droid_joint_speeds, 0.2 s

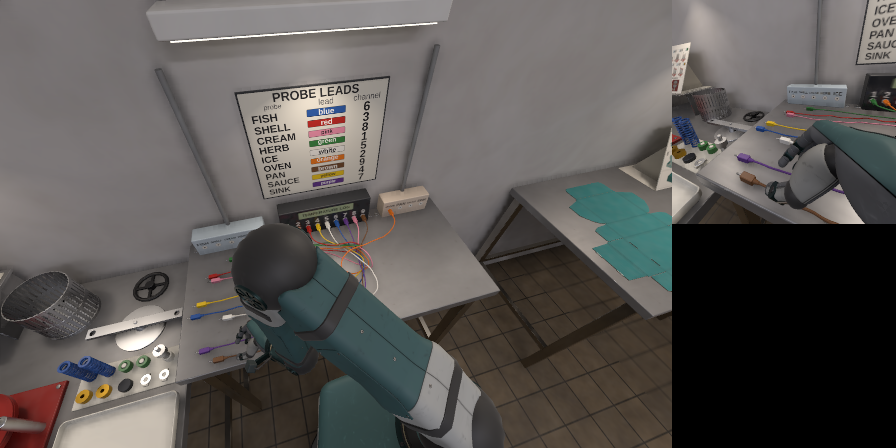R joints -62 47 138 -60 58, 251 431 905, -22 67 -71, 95 32 0, 14, tips 15 27 124, 15 67 125, 6 43 74. Torso joints 710. Base. Head 0 48. Camera 19 173 1661, 67 -1 -74, -1 -100 0

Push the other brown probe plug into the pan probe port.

[-0.09, 0.15, -0.21, 0.07, -0.01, 0.86, 0.000, 0.000, 0.000, 0.000, 0.000, 0.000, 0.000, 0.000, 0.000, 0.000, 0.000, 0.000, 0.00, 0.00, 0.00]
